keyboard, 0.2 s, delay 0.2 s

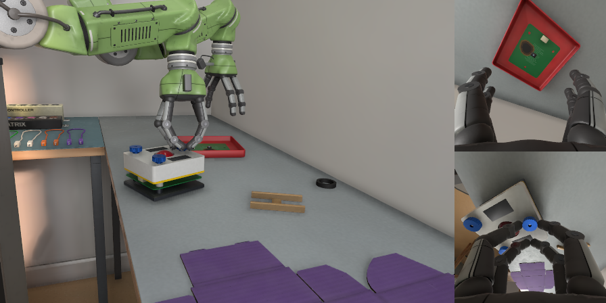R -82 178 714, 6 98 -20, 95 0 32, 23, tips 18 -19 146, 18 19 146, -18 7 146, -18 -8 146. L -16 144 1033, 0 100 0, -70 0 72, 126, tips 18 73 147, 18 -73 147, -18 -73 147, -18 73 147. Base. Camera 270, 1 26 97, 100 -4 0

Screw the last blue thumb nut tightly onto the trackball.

R> d4 w7 q26 z10 thumb 0 -2 0 index 0 2 0 middle 0 9 0 ring 0 -9 0
